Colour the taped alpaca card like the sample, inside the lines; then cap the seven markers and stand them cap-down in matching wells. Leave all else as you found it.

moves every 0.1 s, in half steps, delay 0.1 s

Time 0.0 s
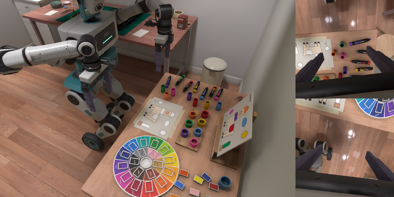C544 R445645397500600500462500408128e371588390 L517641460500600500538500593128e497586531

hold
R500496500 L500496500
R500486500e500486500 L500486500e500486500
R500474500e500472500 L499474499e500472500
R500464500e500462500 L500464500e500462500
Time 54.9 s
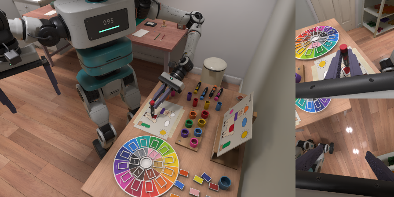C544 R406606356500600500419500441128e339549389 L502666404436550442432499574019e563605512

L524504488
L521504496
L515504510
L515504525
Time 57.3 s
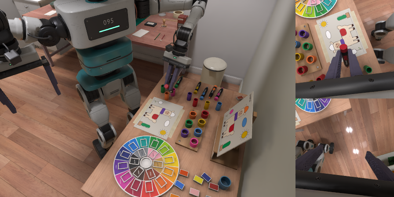C544 R406606356500600500419500441128e339549389 L524656429479594473421500562019e566582517

L569530570548488466500e503480448
L566538567546488467500
L563546567546488470500
L560552567543490473500
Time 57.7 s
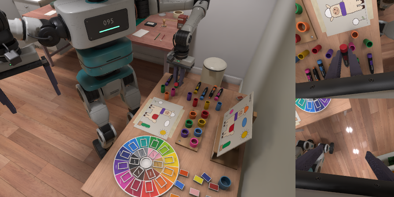C544 R406606356500600500419500441128e339549389 L539663444504600506416500554019e567579508

L558558561540492476500
L552562555537492479500
L544562547532492481500
L534560536523494487500e493524457
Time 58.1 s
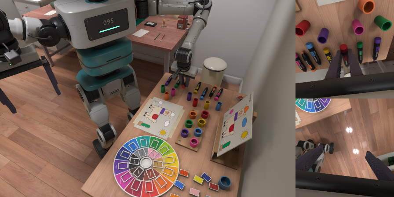C544 R406606356500600500419500441128e339549389 L551676457519591536412499548019e567583497

L521548522514498492500e494520470
L510530510
L503516503501500499500
hold
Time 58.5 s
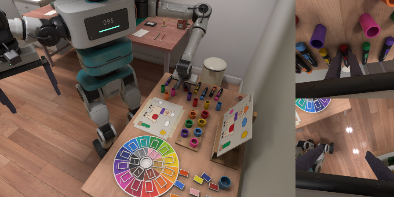C544 R406606356500600500419500441128e339549389 L555685462523586545411500546019e565588490

hold
hold
L500502500500500500519
hold
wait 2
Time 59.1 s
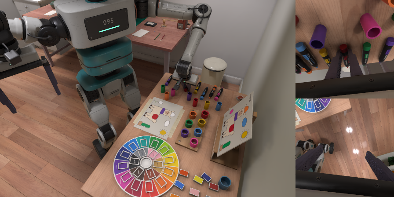C544 R406606356500600500419500441128e339549389 L555686462523586545411500546025e565588490

hold
hold
L500490500
L503476497
L513464488
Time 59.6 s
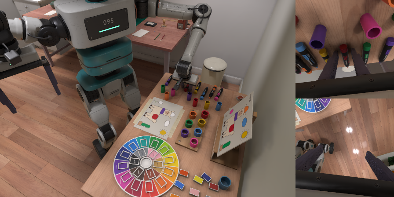C544 R406606356500600500419500441128e339549389 L555685462523586545411500546038e565588490

L529458473
L544464462500500500495
L554478455500502500500
L557492452500504500500
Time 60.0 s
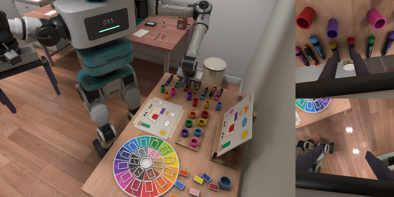C544 R406606356500600500419500441128e339549389 L561677456523586545411500546038e566584490

L555500451500506500500
L547504459500506500500
L535506470497506500500
L522506482
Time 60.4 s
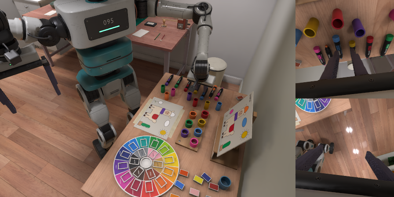C544 R406606356500600500419500441128e339549389 L574676446524586544413499549033e564585483

L509502492
hold
hold
hold
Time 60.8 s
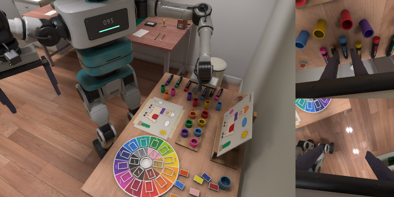C544 R406606356500600500419500441128e339549389 L576677444525587543414500550033e564585482

L500514500
L501530499
L499536499
L499532499
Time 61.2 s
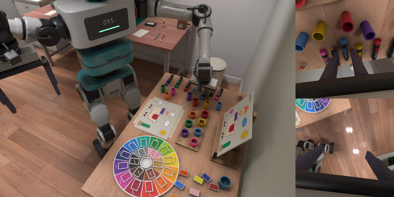C544 R406606356500600500419500441128e339549389 L576680444525587543414500550033e563587481

L500522500
L500516500500500500467
hold
hold
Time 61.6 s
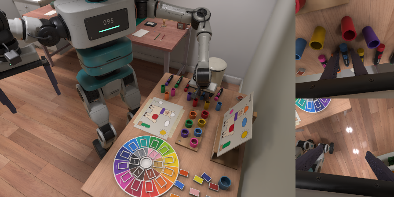C544 R406606356500600500419500441128e339549389 L576685444525587543414500550033e562590480

hold
hold
hold
L499496499
L493482496496500501500
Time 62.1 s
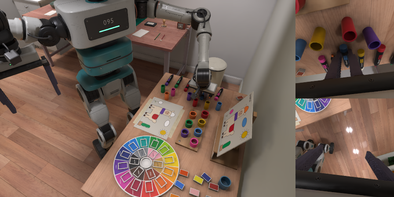C544 R406606356500600500419500441128e339549389 L576686444525587543414500550019e562590480

L486464488491502505500e508470517
L468448472480506514500
L449440457468508522500
L438440449461508526500
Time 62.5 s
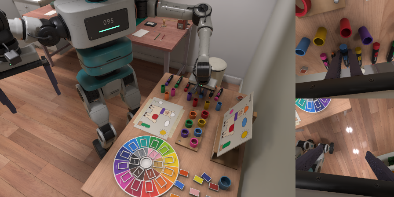C544 R406606356500600500419500441128e339549389 L572678440522591535415500552019e564584484

L432446446457508530500
L430452443455510534500
L428456441454510535500
L427462440454510535500
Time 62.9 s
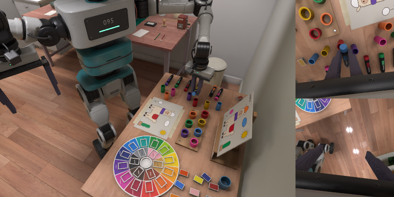C544 R406606356500600500419500441128e339549389 L557666428502600503419500558019e567581499

L426466438454512538500
L427472440453512541500
L427476440452512542500e498526532
L427484440452512542500
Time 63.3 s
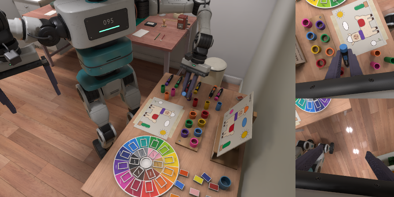C544 R406606356500600500419500441128e339549389 L541658415473591470424499565019e567585509

L431496441455510542500
L439512444459510541500
L448526450465508536500
L464536468477504525500
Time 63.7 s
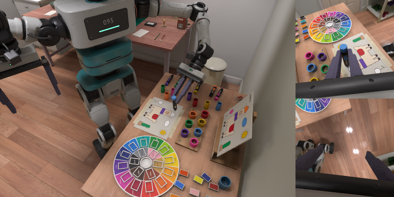C544 R406606356500600500419500441128e339549389 L526657402445564447430500572019e566595511

L482536487488502511500
L493522496
L499508499500500500500
hold
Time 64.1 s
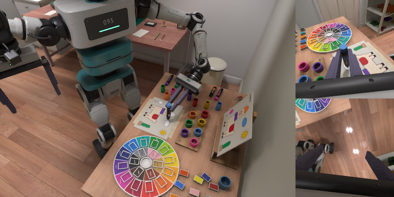C544 R406606356500600500419500441128e339549389 L521663398437550441432500573019e564605508

hold
L500508500
L500516497
L500516497
L500512500
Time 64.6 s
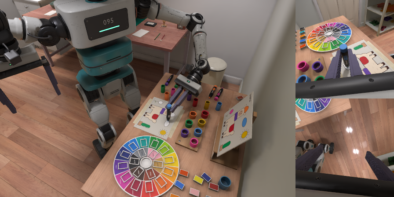C544 R406606356500600500419500441128e339549389 L521665397437550441432500573019e563606508

L492506491499500499500
L482506481
L481506474
L488506476
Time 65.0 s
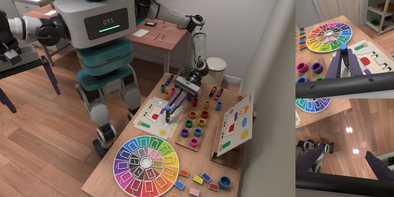C544 R406606356500600500419500441128e339549389 L520666395437550441432501573019e563607506

L503506492
L517506509
L521506522
L512506527
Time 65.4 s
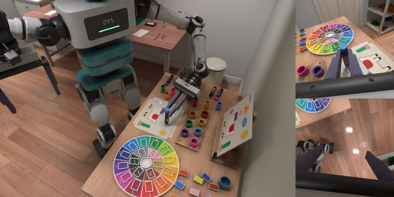C544 R406606356500600500419500441128e339549389 L520666393436549441432501573019e563608505

L499506525
L488506517
L482506501
L483506485
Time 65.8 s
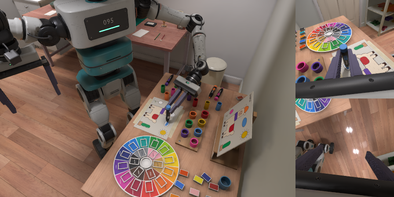C544 R406606356500600500419500441128e339549389 L520666397437550440432501573019e563607508

L485506475
L491506473
L499506476e499500476
L508506482
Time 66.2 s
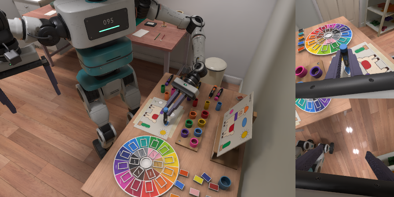C544 R406606356500600500419500441128e339549389 L517666392437550441432501574019e563608502

L519506496
L524506511
L522506518
L515506522
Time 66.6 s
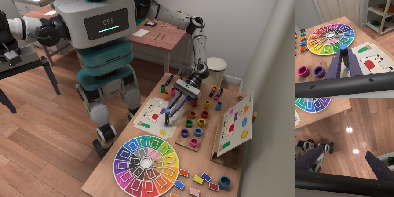C544 R406606356500600500419500441128e339549389 L520666391436549441432501574019e563608502

L509506522
L507506519
L505506523
L503506527
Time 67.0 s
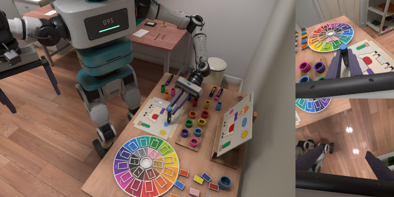C544 R406606356500600500419500441128e339549389 L522666396437550440432501573019e563607507

L495506521
L488506511
L480506497
L478506485
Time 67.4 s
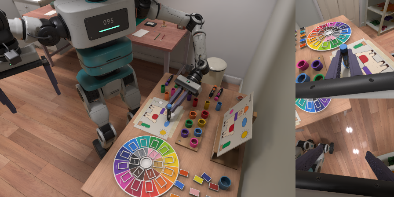C544 R406606356500600500419500441128e339549389 L521666399437550440432501573019e563606509

L482500475
L492494474503500500500
L507484490507498493500
L524478516513496485500
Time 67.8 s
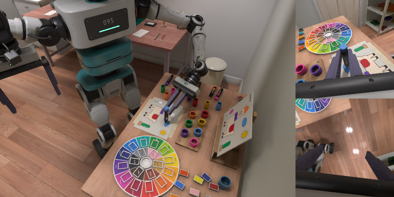C544 R406606356500600500419500441128e339549389 L518665394437552442432500573019e564605504

L544478541525494474500
L559484557538492464500e517408512
L570490563544490459500
L577496565547488456500
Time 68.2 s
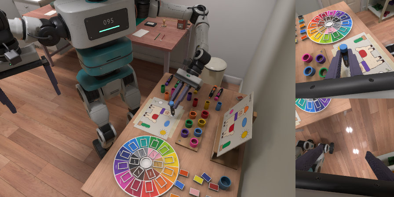C544 R406606356500600500419500441128e339549389 L527661402451571450429500570019e567592507

L580504568549488456500
L581510569551488458500
L583518570551488461500
L584522569551488461500
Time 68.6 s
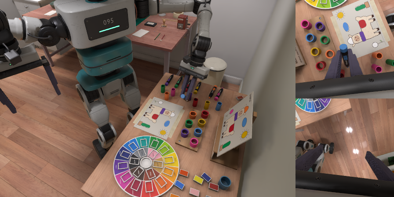C544 R406606356500600500419500441128e339549389 L544661416482596477423500563019e567580504

L581528569552488462500e492480436
L580536568551490463500e489488430
L576546566549492468500
L570556563545492472500
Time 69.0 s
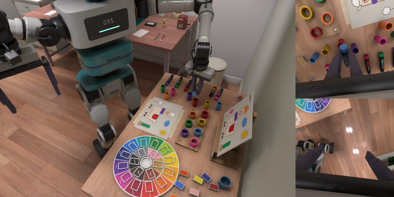C544 R406606356500600500419500441128e339549389 L562668432510598514417500556019e566576492

L555564550535492478500
L539566535525494485500
L521554519513498490500
L508538509506500495500
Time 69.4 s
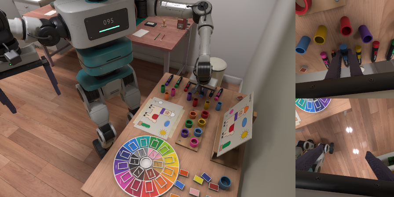C544 R406606356500600500419500441128e339549389 L575682443524587543414499550019e562585478

L500520503
L500506500
hold
hold
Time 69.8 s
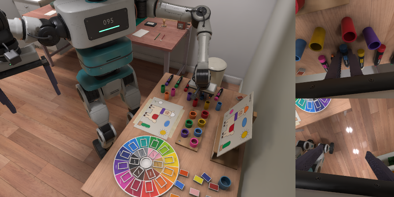C544 R406606356500600500419500441128e339549389 L576686444526586544414500551019e562586477

L500502500500500500512
hold
hold
hold
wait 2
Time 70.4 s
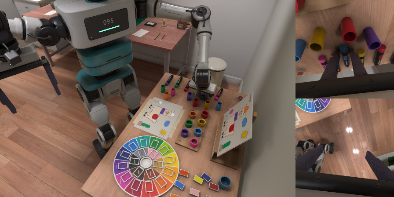C544 R406606356500600500419500441128e339549389 L576686444526586544414500551031e562587477

L500490500497496500500
L503476503492486497500
L508468506479466492500
L514468509468444486500
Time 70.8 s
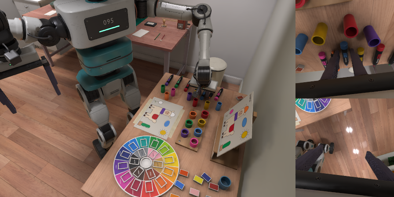C544 R406606356500600500419500441128e339549389 L576683444524588541410504543031e563585479

L517476512462428486507
L517482512462422489500e515486577
L517488512463422493500e509486574
L518492510465420495500
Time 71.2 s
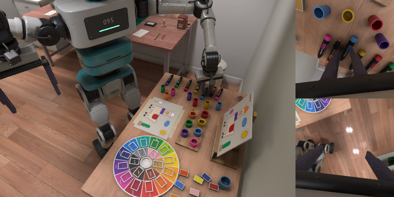C544 R406606356500600500419500441128e339549389 L580677447513596523404518479038e567580499

L517496512469418499500
L517494512470418503500
L517498512471416508500
L517498512474416511500
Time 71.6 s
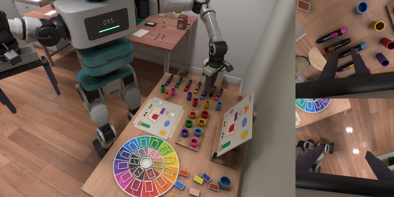C544 R406606356500600500419500441128e339549389 L584676449504600507430508429038e567581511

L519500512478416515500
L518500510480416519500
L517500512482418522500
L517500512484420526500
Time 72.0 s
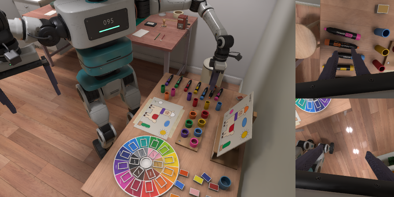C544 R406606356500600500419500441128e339549389 L588676452492599488489488401038e565583523

L517502512488420531491e492502529
L517502512489420535500e495504518
L518502510492422538500e495504515
L518504513495426538500
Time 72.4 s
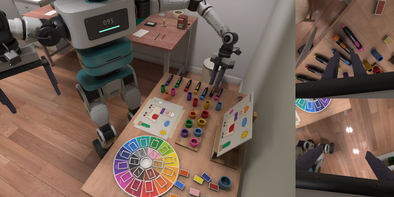C544 R406606356500600500419500441128e339549389 L591676454481594470551484416029e563584530

L515502508496438534500
L510502507498456530500
L506500503498474518500
L503500500500490506500
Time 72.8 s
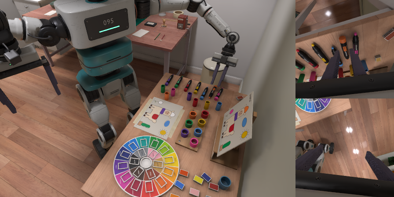C544 R406606356500600500419500441128e339549389 L594677456473587458584499445029e563586531

hold
hold
L499516501500500500500
L500530500
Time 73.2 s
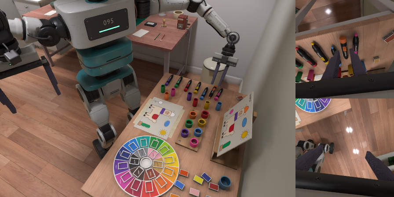C544 R406606356500600500419500441128e339549389 L594678456473587458585500447029e563587531

L500534500
L500532500
L500524500
L500514500500500500471
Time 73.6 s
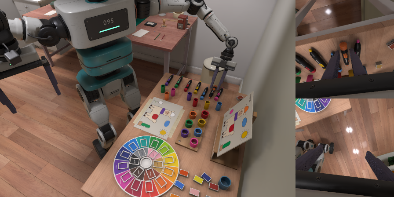C544 R406606356500600500419500441128e339549389 L595684456473587458585500447029e564589528

L500506500
hold
hold
hold
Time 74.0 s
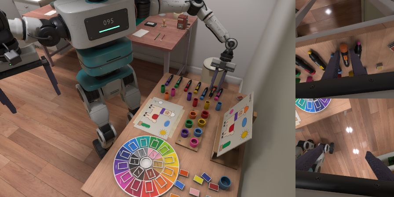C544 R406606356500600500419500441128e339549389 L594686456473587458585500447020e564589528

hold
L500498500
L495484494496508496500
L489468486489522491500
L478460474481540485500
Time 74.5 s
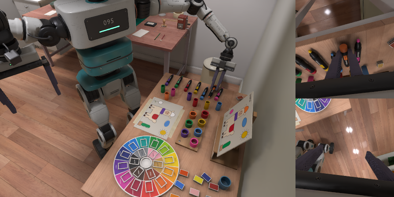C544 R406606356500600500419500441128e339549389 L594683455473586457582497443019e563589529

L467460462472556477500
L459464453467564474500
L456470451465566472500
L453474450464566471500
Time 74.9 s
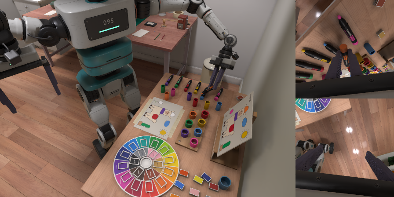C544 R406606356500600500419500441128e339549389 L586675447469582452548470418019e563588531

L452474452461564468500
L451474453461562468500
L449474452460560466500
L445476453459560465500e502498496
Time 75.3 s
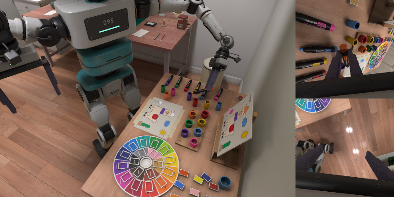C544 R406606356500600500419500441128e339549389 L576669436463575446496440420019e563589531

L443478454460558463500
L443478457459556462500
L440480460457556463500
L437480463456554462500
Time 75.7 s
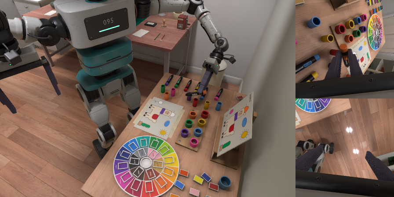C544 R406606356500600500419500441128e339549389 L563664426459569441447429454019e563589530

L436480464455552460500
L436482467455552460500
L436486470453550459500
L434490471452548457500
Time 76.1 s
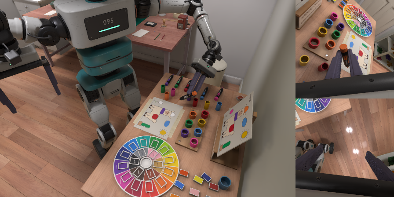C544 R406606356500600500419500441128e339549389 L549661418454561436418443505019e563591529

L434494474452548457500
L436500478453546456500
L441508481456540459500
L455516484466530469500
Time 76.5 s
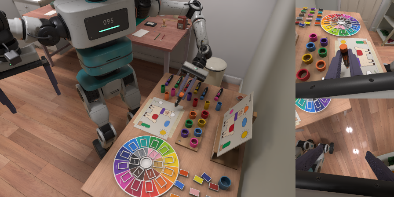C544 R406606356500600500419500441128e339549389 L534660413449553432415482549019e563595528

L472520491478518482500
L489514497489508491500e500508494
L497504500e501498499
Le501496499
